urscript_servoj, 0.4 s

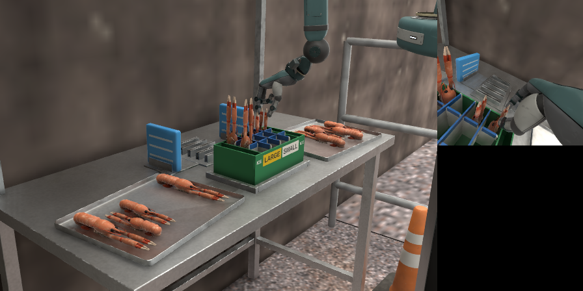R joints 15 57 127 -46 31, 508 -85 159, 22 26 -94, 78 -63 1, 11, tips 15 29 124, 16 65 125, 6 44 67. Torso joints 916. Base. Camera 569 1335 522, 5 -95 -32, -100 -6 0
servoj([0.2548, 0.9910, 2.2243, -0.8030, 0.5427])
rq_move(226)
set_thumb([0.015, 0.029, 0.124])
set_index([0.016, 0.065, 0.125])
set_middle([0.006, 0.044, 0.067])
set_torso([0.916])
set_base([0.000, 0.000, 0.0000])

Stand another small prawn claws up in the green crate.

servoj([0.2555, 0.9735, 2.2345, -0.7953, 0.5421])
rq_move(255)
set_thumb([0.015, 0.033, 0.123])
set_index([0.016, 0.061, 0.124])
set_base([0.000, 0.000, 0.0003])
